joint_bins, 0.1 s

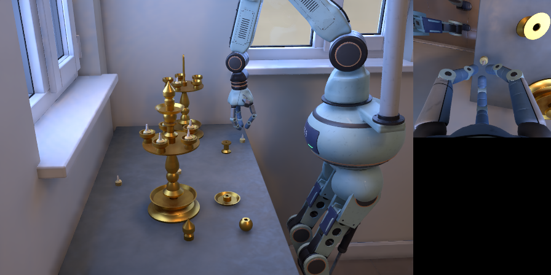R joints 20 33 130 0 18 0, 311 -128 70, -10 0 -100, 93 -36 -9, 16, tips 0 -16 146, 14 8 147, -14 8 147. Torso joints 308. Base. Camera 525 1345 648, -5 -92 -39, -100 5 -1

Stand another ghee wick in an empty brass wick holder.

127 132 128 128 124 128 29 128 128 128 128 128 128 128 128 128 128 128 128 128
